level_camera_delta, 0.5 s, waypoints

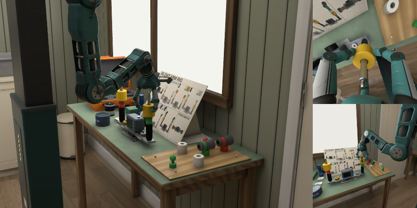R -32 460 1587, 1 100 1, -42 1 -91, 48, tips 0 -33 152, 27 15 152, -28 16 152. Base. Camera 635, 0 27 96, 100 0 0

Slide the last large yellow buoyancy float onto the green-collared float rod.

R499501500500500500512t500493500i508504500m494504500 B500500500
